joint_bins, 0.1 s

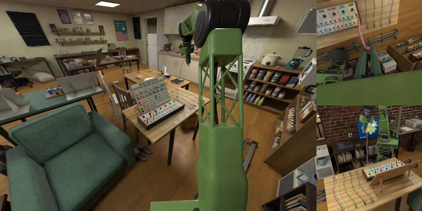R joints 2 30 66 -14 79 -41, 927 -88 1278, 9 -25 -96, 65 -72 24, 9. Torso joints 554. Base. Head -2 35. Camera 28 192 1493, 82 -3 -57, -3 -100 0

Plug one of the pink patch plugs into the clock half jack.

128 128 128 128 128 128 0 128 118 139 126 128 128
